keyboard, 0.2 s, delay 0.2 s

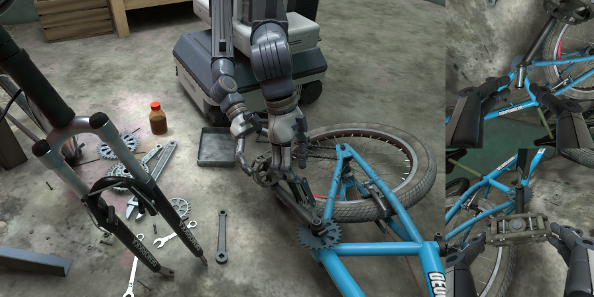R 118 613 647, 48 50 -72, -87 17 -47, 97, tips 0 -59 145, 12 55 147, -12 56 147. L 155 483 483, 29 94 -18, 61 -4 80, 30, tips 0 24 145, 12 -23 146, -12 -23 146. Camera 821, 0 66 75, 100 0 0

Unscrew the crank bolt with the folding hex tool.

R> x15 L> d1 f10 l1 x2 index 0 1 0
